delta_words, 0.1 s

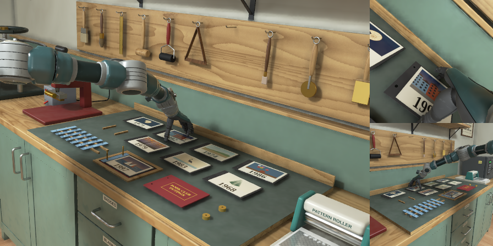R -4 583 1596, -2 100 4, 62 -2 79, 96, tips 16 -14 122, 24 127 113, 3 114 125, -15 127 113, -28 76 109. Base. Camera 612, 2 31 95, 100 -6 0

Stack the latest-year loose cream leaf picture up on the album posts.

R left 1 up 16 tipaway 0t502503501i500500500m500496501r500500500l500500500 B500500500
